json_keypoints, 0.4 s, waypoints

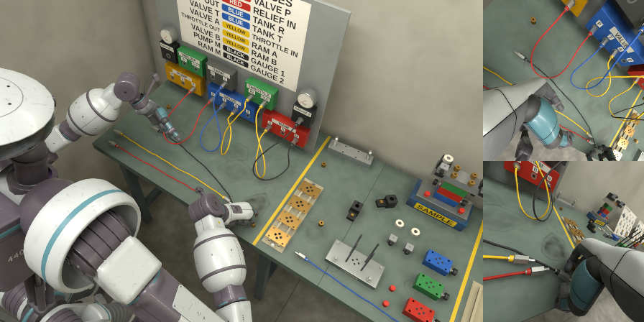R 477 -304 799, 3 -2 -100, 79 -61 4, 15, tips 24 33 133, 26 84 135, 9 54 93. L 574 54 966, -16 -90 -40, -39 -32 87, 33, tips 21 -20 153, 22 -94 155, 8 -54 93. Base. Camera -68 -651 2067, 50 32 -80, 56 -83 2
{"right": {"points": [472.6, -300.7, 918.7, 462.9, -292.8, 798.1, 490.7, -314.4, 799.6], "thumb": [24.0, 33.2, 132.7], "index": [25.7, 83.6, 134.8], "middle": [8.5, 54.2, 93.0]}, "left": {"points": [593.0, 162.7, 1014.3, 563.7, 45.9, 989.6, 584.3, 62.7, 943.3], "thumb": [21.4, -20.4, 153.5], "index": [21.5, -94.5, 154.6], "middle": [8.2, -53.9, 93.2]}, "base": [0.0, 0.0, 0.000]}

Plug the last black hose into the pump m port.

{"right": {"points": [472.8, -301.6, 917.1, 466.0, -295.8, 796.6, 487.8, -312.9, 797.7], "thumb": [24.0, 37.2, 133.7], "index": [26.7, 76.4, 135.4], "middle": [8.5, 54.2, 93.4]}, "left": {"points": [593.3, 162.5, 1014.5, 566.9, 48.1, 983.2, 581.7, 60.1, 949.9], "thumb": [21.4, -29.0, 153.5], "index": [22.4, -83.5, 154.7], "middle": [8.6, -54.4, 93.5]}, "base": [0.1, 0.0, 0.000]}
